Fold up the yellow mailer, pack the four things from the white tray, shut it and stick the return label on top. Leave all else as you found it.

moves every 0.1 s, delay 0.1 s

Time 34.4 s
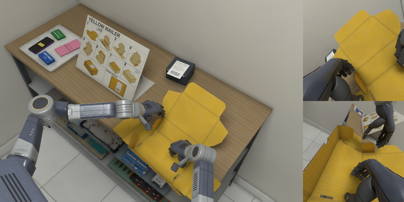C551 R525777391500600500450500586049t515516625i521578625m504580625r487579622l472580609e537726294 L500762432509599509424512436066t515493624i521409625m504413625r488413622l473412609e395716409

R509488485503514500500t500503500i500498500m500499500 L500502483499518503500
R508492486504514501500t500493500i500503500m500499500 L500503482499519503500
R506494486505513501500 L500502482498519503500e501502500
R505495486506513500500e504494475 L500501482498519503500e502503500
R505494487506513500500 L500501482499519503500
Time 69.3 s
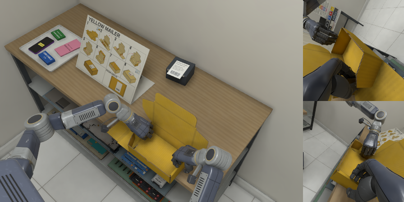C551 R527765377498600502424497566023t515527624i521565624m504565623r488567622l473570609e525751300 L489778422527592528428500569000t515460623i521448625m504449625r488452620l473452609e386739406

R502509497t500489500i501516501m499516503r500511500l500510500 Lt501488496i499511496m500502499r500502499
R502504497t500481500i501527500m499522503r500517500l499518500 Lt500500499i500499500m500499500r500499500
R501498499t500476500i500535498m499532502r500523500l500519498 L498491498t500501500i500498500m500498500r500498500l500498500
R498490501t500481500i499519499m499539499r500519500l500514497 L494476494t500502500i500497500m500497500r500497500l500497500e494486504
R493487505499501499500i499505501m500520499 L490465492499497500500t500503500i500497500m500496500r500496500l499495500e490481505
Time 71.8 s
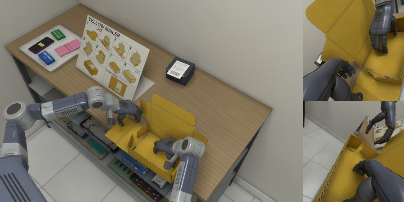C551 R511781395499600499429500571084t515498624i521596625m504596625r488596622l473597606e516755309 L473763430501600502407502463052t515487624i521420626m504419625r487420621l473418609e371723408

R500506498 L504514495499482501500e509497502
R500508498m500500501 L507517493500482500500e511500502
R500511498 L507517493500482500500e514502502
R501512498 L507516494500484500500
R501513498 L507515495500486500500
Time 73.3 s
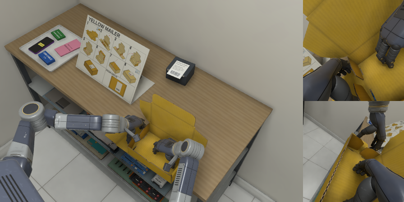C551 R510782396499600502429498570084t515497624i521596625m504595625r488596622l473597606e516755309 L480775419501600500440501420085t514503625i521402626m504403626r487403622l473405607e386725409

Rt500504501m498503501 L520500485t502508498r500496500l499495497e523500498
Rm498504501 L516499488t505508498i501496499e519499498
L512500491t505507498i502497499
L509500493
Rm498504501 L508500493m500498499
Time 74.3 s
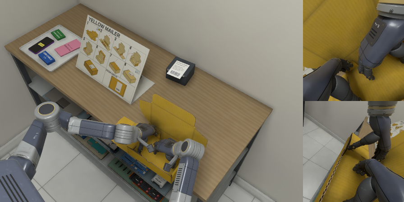C551 R510782396499600501429498570084t515497624i521596625m504596625r488596622l473597606e516755309 L492775410500600501440501420096t513510623i521393624m503395625r487393622l472396602e399724408

L504500495t507511496i500501500
Rm498504502 Lt507512496m502496499
Lm502496499
Rm498505502 Lt507513495
Lt508513495
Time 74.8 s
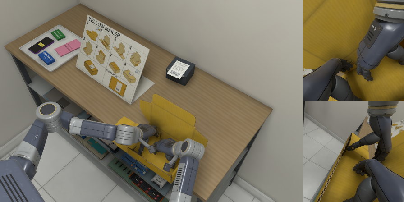C551 R510782396499600501429498570084t515497624i521596625m504595625r488596622l473597606e516755308 L493774409500600501440501420096t514510624i521395624m504395626r487393622l472396602e401724408

Lm501495499
Rm497505501 Lt508513495
L502501496t508514495e503510498
Le502528495
Rt500506501 Lt509515494m502495498e503540491
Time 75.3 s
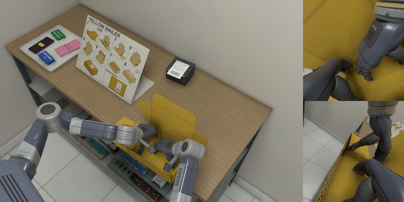C551 R510782395499600502429498570084t515497624i521596625m504596626r488596622l473597606e516756308 L493775409500600501440501420096t514510624i521395624m504395626r487393622l472396602e401726408

Le505542488
Lt509515494m502494498e507542485
Rm498506500 Lm501494499e509540482
Lt509516494e511537479
Le512534477
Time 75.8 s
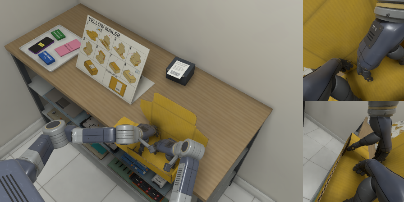C551 R510782395499600501429498570083t515497624i521596625m504596625r488596622l473597606e516756308 L493775410501600501440501420096t515510624i521395624m504394625r487393622l472396602e403747401

Lt509516493e513531476
Lt509517493e514529475
Le515526474
Le516523473
Rm497506502 Le516519472
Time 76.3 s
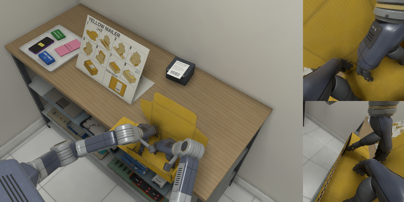C551 R510782395499600501429499570084t515498624i521596625m504596625r488596622l473597606e516755309 L493774409501600501440501420096t515511624i521395624m504394625r487393622l472396602e409763389

Rt500506501 Le515515475
hold
hold
R500513499 Lt510518492
hold
hold
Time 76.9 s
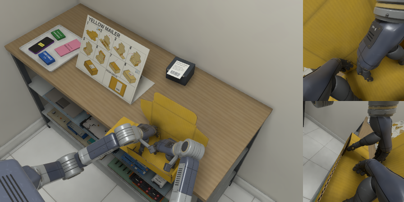C551 R510782395499600501429498570083t515498624i521596625m504596625r488596622l473597606e516755308 L493774409501600501440501420096t515511624i521395624m504393625r487393622l472396602e414769380

Lt510518492e505503494
Rm498506501 Lt510519492e510507485
Le513508479
Le514507478
Lm500495498e514506478
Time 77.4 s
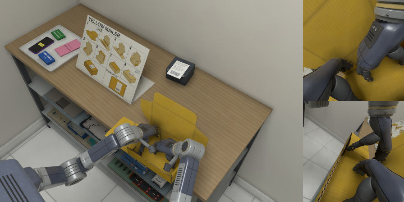C551 R510782395499600501429498570083t515498624i521596625m504596625r488596622l473597606e516755308 L493774409501600501440501420096t515511623i521395624m504394626r487393622l472396602e417772375

Le514505478
Rt501505501 Le514504478
Le514503478
Le514501478
L501501497499500501500t510518492e514500478
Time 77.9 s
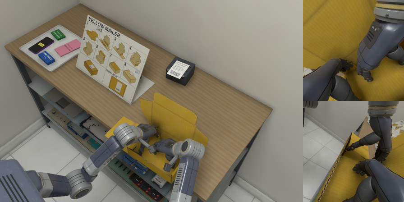C551 R510782395499600501429498570083t515498625i521596625m504596625r488596622l473597606e516756309 L493774409501600501440501420096t515511623i521395624m504394625r487393622l472396602e424774363

Lt509513495i500501501m501497499r500501500l500500501e514499478
L498492499t502492500i500514501m500509500r500509500l501506504e513495486
L493477502500500500500t500487500i500516501m500513500r500512500l501509505e513490499
L481469509504500497500t498488500i500512500m500513500r500512500
Rt501504500m497505500 L466473516508501494500t498492501i500505500m500511500r500511500l500508504
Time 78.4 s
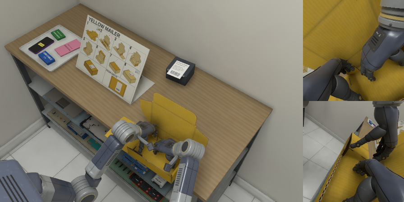C551 R511782395499600501429499570083t515499625i521596625m504597626r488596622l473597606e516755309 L492768410501600502439502421080t516502624i521409625m504405625r487403622l473402606e431773356

Rt501503500 L454484518511502492500i500504500m500505500r500505500l500504502
R499513500498501500500m497504500 L450493516512502490500t499505499i500501500m500500501r500505500l500505502
R500513499 L450505509513502489500t500495500i500509500m500504500r500502500
R500513499m498504501 L452517500513502489500t500501499i500501500m500502500l500503501
Rt501503501 L455525494513501490500i500499500m500502500
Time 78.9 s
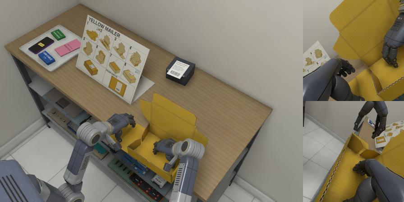C551 R511782395499600501429499570083t515498624i521596625m504597625r488596622l473597606e516755309 L467763417520595523440531426065t515495626i521417625m504413625r487412622l473410609e416782353

L459528491512501490500t500502499
Rm498503501 L462529490511501490500t500497500
Rt502503500 L462529490511501491500t500492500i500504500m500502500
L463529490511501491500t501480499i500511500m500506499
L465531491511501490500t500498500i500501500m500501500
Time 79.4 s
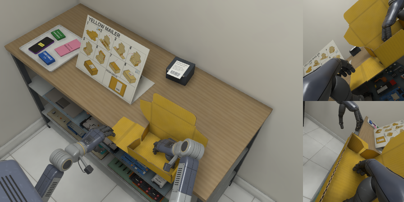C551 R510782395499600501429499570084t515498624i521596625m504597625r488596622l473597606e516755309 L446777412536583543446556437061t515491625i521416625m504414625r487412622l473411609e376790325

Rm499503502 L467536492511501490500t500505500i500495500m500498500
L477543498511499490500
Rt502503501 L490549505510498491500m500498500
L504543511508499493500
L513528517506499496500
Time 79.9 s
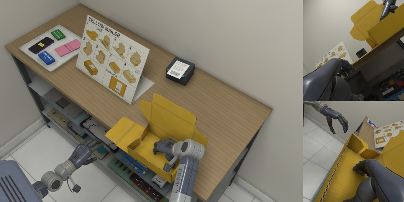C551 R510782395499600502429498570084t515498624i521596625m504596625r488596622l473597606e516755309 L435798411549565558458576450063t515492625i521414625m504414625r487412622l473411609e343775316

Rm499503501 L518514521
Rt502504501 L519505523
L513500516500500500500
hold
L500500501
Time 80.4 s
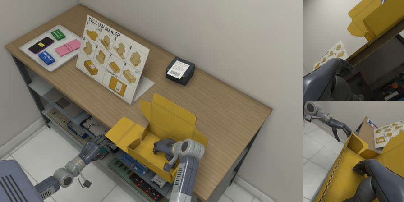C551 R510782395499600501429498570084t515498624i521596625m504596625r488596622l473597606e516755309 L442803421551561560460579453064t515492625i521414625m504414625r487412622l473411609e349781327

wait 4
L501501501
hold
hold
Rm498503501 L501500500
hold
hold
Le505502495
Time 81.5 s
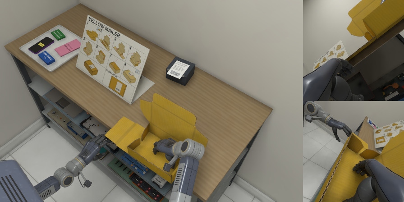C551 R510782395499600501429499570084t515498625i521596625m504596625r488596622l473597606e516755309 L443803421551561561460579453064t515492625i521414625m504414625r487412622l473411609e350781327

Le508503492
Rt502504500 Le508503492
Le507503493
Le507503493
Le508502493
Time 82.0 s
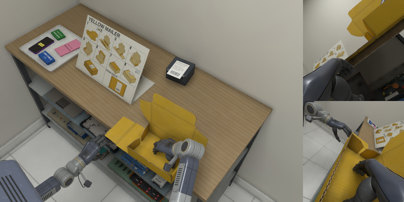C551 R510782395499600501429499570084t515498624i521596625m504596625r488596622l473597606e516755309 L443803421551561561460579453064t515492625i521414625m504414625r487412622l473411609e353783323

Rm499502501 Le508502493
hold
Le507502494
hold
Rt502504501 Le508502494
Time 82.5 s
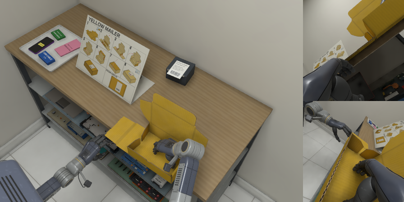C551 R510782395499600501429499570084t515498624i521596625m504596625r488596622l473597606e516755309 L443803421551561561460579453064t515492625i521414625m504413625r487412622l473411609e357784320

Le509502493
Le509502493
Le509502494
Rt502504501 Le509502494
Rm498501502 Le510501494
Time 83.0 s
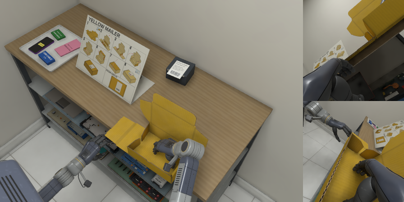C551 R510782395499600501429499570084t515498624i521596625m504596625r488596622l473597606e516755309 L443803421551561561460579453064t515492625i521414625m504413625r487412622l473411609e362785317

Le510501494
Le511502493
Le512502493
Le512501493
Le513501494
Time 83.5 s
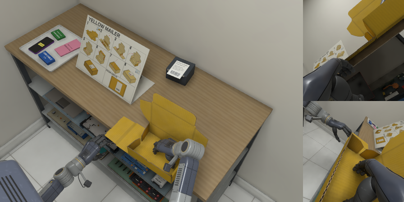C551 R510782395499600502429498570084t515497624i521596625m504596625r488596622l473597606e516755309 L443803421551561561460579453064t515492625i521414625m504414625r487412622l473411609e368786313

Rm499502501 Le514501493
L500497501e511500495
L498483501498502501500e497500502
L496468502497504502500e486500508
L498459503498508502500e495503513
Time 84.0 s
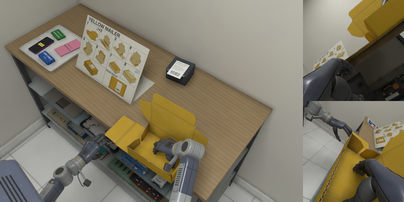C551 R510782395499600501429498570084t515498624i521596625m504596625r488596622l473597606e516755309 L442800421551562559459578453064t515492625i521414625m504414625r487412622l473411609e372786311

L500457504498513502500
L505458501496516504500
L513457497496517505500
L520458493496517505500
Rt502505501 L526461489496517505500i500498500
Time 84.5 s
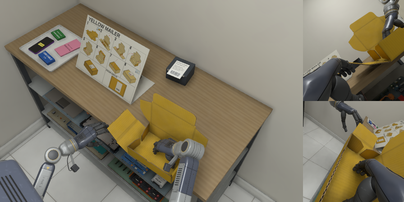C551 R510782395499600501429499570084t515498624i521596625m504596625r488596622l473597606e516755309 L445777421559568543444573461063t515492625i521415626m504413625r487412622l473411609e379790323

L530467485497517505500
L533473483498518505500
L533481484498518505500i501498500
L531488486498518505500
Rm498501501 L528495489499518504500
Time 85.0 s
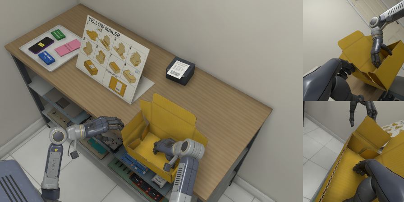C551 R510782395499600501429499570084t515498625i521596625m504596625r488596622l473597606e516755309 L461761413563575519428566478064t515493625i521414626m504413625r487412622l473411609e397790344

L525499492500518503500
L522504495500518502500
L520508497499518501500i500498499
L518511499500518500500
L516513500500518500500
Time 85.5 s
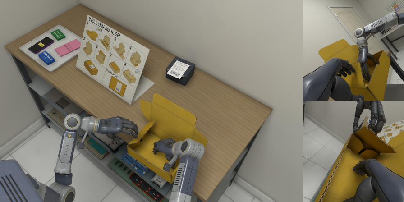C551 R510782395499600501429499570084t515497624i521596625m504596625r488596622l473597606e516755309 L473761408561579497421561504064t515493625i521414625m504413625r487412622l473411609e406785357

L514515502500518500500
L512515503500518500500
Rm499501501 L511515504500518501500i501499501
L509514505501518501500i500501501
L508512505501517501500
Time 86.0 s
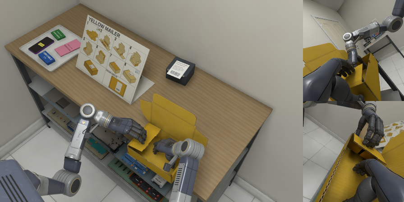C551 R510782395499600501429499570084t515497624i521596625m504596625r488596622l473597606e516755309 L480769408557579476427562530065t515493625i521412625m504413625r487412622l473411609e412778368

L508510505501516502500
L505507504500510502500t499499500
L503504501500504501500
Rm499501502 Li500501500
hold
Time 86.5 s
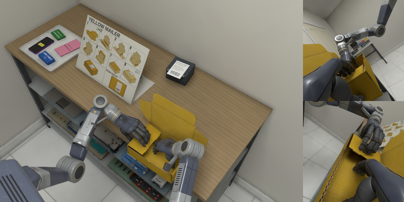C551 R510782396499600501429499570084t515497624i521596625m504596625r488596622l473597606e516755309 L482773410549580465435560547066t516494624i521413626m504413625r487412622l473411609e415771377

Lt498498500
L502504500502500503500t498497500i500502500
L502506500505500507500
L502507500507500510500m500501501
L502508500508499511500e504498500
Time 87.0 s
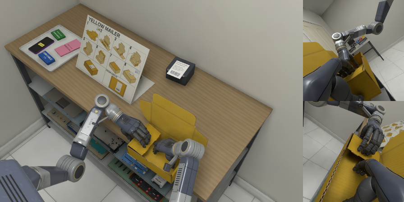C551 R510782396499600501429498570084t515497625i521596625m504596625r488596622l473597606e516755309 L483774410543584468432553550064t514493624i521414625m504413625r487412622l473411609e415770378

L502508500508499510500
L501507499507500509500t501501500i499501500m500501500
Rm498501501 L500506500506500509500
L500506500506500509500
L500505501506500508500
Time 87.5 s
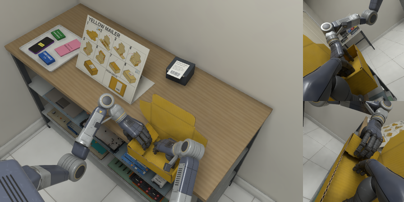C551 R510782395499600501429498570083t515498625i521596625m504596625r488596622l473597606e516755309 L482778410527594480424534556064t515492624i520414625m504414626r487412622l473411609e416769378

L500505501506499508500
Rt502505500 L499505501506499507500
L499504501505500507500i501500500
L499504501505500507500e498497505
L499504501505500507500m500501499e496497506
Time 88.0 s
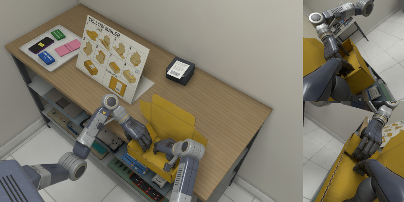C551 R511782395499600501429498570084t515498624i521596625m504597625r488596622l473597606e516755309 L481780411514598490420517558064t515492624i521414625m504413626r487412622l473411609e417768379

L498503502503500505500
L498502502
Rm499500501 L497502502
Rt502505501 L497501503i500501500
L497500503
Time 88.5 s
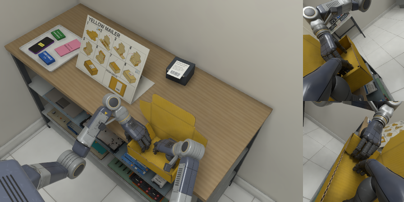C551 R511782395499600501429498570084t515498624i521596625m504597625r488596622l473597606e516755309 L480781412509599494420511559064t515492624i521413625m504413625r487412622l473411609e415767381

L497500502
hold
Rt501505502 L499500501i500502500m500502501
hold
hold
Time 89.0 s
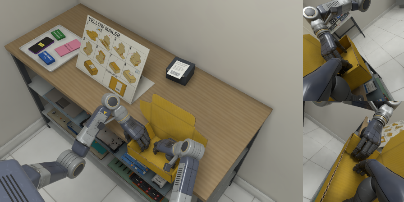C551 R510782395499600501429499570083t515498625i521596625m504596625r488596622l473597606e516755309 L479781412509599494420511558065t515493624i521413625m504412625r487412622l473411609e415767381

Rt501503501
Rt500504500i500498500m500498500 Li499502500
Rt500509501i500495501m500497501 Lm500503499
Rt500515501i500492501m500495500
Li500503500
Rt500512501i500495501m500496501
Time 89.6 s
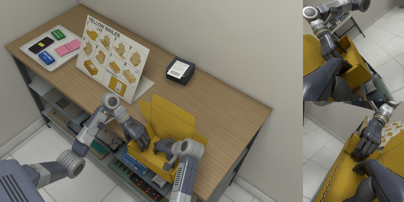C551 R510782396500600501429499571082t515498625i521594626m504596625r488596622l473597606e516755309 L479781412509599494420511559064t515493624i521414625m504413625r487412622l473411609e415767381

Rt500510501i500496500m500497501 L499499501499500498500
Rt500508501i500497500m500498501 L499499501498500497500
Rt500507501 L499499501498500497500
Rt500506501i500499501 Li500501501
Rt500504500i499500500m500499501 L499500501499500499500
Rt500503500i500501500
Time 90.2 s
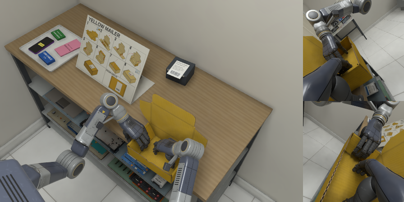C551 R510782396500600501429499571082t515498625i521593626m504596625r488596622l473597606e516755309 L479780413512599492420515558064t515493624i521414625m504414625r487412622l473411609e414768381

Rt500505501i500499500 L500500500
Rt500505501i499500500 L500500500
Rt500504501i500501500 Li501501499m500501500
Rt500503500
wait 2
Rt500502501m500500501
